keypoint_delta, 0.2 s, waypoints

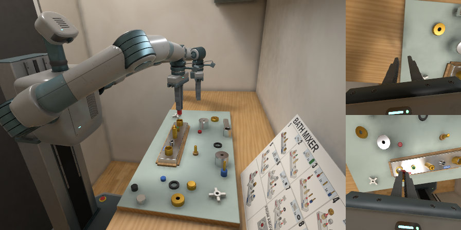R 11 397 947, -1 100 -1, -49 -1 -87, 7. L 131 443 1200, 0 100 0, 1 0 -100, 29. Base. Camera 556, -2 42 91, 100 5 0

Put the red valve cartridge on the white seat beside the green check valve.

R498521517499500496506500508 L500500499 B500500500
